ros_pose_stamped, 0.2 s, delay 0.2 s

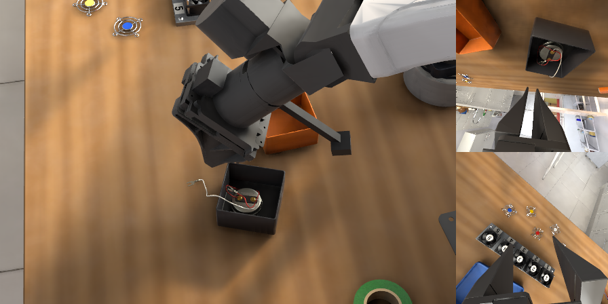R 307 -306 130, 66 7 -75, 58 -69 44, 75. L 335 97 71, 57 -29 -77, 44 90 -1, 15. Camera 433 602 752, -13 -59 -80, -97 25 -2
right_pose: {position: {x: 0.3070, y: -0.3063, z: 0.1295}, orientation: {x: 0.855, y: 0.379, z: 0.336, w: 0.109}}
right_gripper: {position: 0.0750}
left_pose: {position: {x: 0.3351, y: 0.0974, z: 0.0714}, orientation: {x: 0.211, y: 0.916, z: -0.083, w: 0.330}}
left_gripper: {position: 0.0145}

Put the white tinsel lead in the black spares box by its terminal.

right_pose: {position: {x: 0.3070, y: -0.3064, z: 0.1297}, orientation: {x: 0.855, y: 0.379, z: 0.336, w: 0.110}}
left_pose: {position: {x: 0.3465, y: 0.0873, z: 0.0598}, orientation: {x: 0.087, y: 0.947, z: -0.032, w: 0.307}}
